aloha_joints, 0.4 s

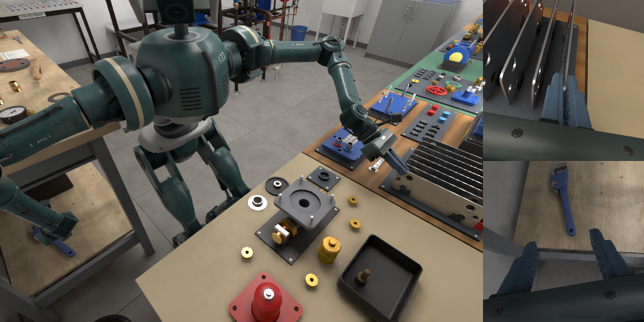R joints -19 86 -77 99 60 -45 20, -138 -527 578, -70 -18 -69, -25 97 0, 60. L joints 92 56 -110 101 -161 42 87, 638 291 861, 88 0 -47, 0 -100 0, 4. Torso joints 280. Base. Camera 669 -407 1354, -52 53 -67, 71 71 1
[1.605, 0.980, -1.927, 1.757, -2.816, 0.733, 1.526, 0.03, -0.334, 1.506, -1.351, 1.733, 1.051, -0.791, 0.346, 0.54, 0.280, 0.000, 0.000, 0.000]

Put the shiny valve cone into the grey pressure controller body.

[1.622, 0.985, -1.923, 1.767, -2.792, 0.742, 1.505, 0.00, -0.334, 1.506, -1.351, 1.732, 1.051, -0.791, 0.346, 0.54, 0.280, 0.000, 0.000, 0.000]
